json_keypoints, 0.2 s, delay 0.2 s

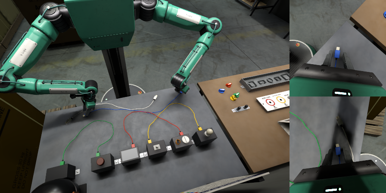R 401 -253 40, 18 -46 -87, -94 -35 -1, 34. L 387 441 38, -25 43 -87, 85 52 1, 34. Base. Camera 921 24 831, -56 14 -82, 25 97 -1
{"right": {"points": [379.2, -198.1, 143.9, 425.9, -243.8, 39.7, 375.4, -262.7, 39.4]}, "left": {"points": [417.9, 389.7, 142.5, 410.3, 455.0, 38.5, 364.4, 426.9, 38.1]}, "base": [0.0, 0.0, 0.000]}

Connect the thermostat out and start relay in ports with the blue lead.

{"right": {"points": [378.7, -197.9, 123.3, 425.5, -243.5, 19.1, 374.9, -262.4, 18.7]}, "left": {"points": [417.1, 388.9, 121.9, 409.7, 454.1, 17.9, 363.8, 426.0, 17.5]}}
